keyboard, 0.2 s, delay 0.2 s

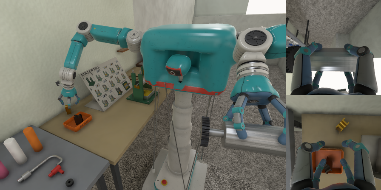R -493 495 823, -29 95 13, 91 23 34, 60, tips 0 -37 123, 37 0 123, 0 36 123, -37 0 123. L 210 238 227, -22 65 -73, 82 52 22, 73, tips 0 44 123, 45 0 123, 0 -42 123, -43 0 123. Base. Camera 619, -3 49 87, 100 6 0

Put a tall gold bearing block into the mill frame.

R> a14 f2 w15 i1 e7 L> x15
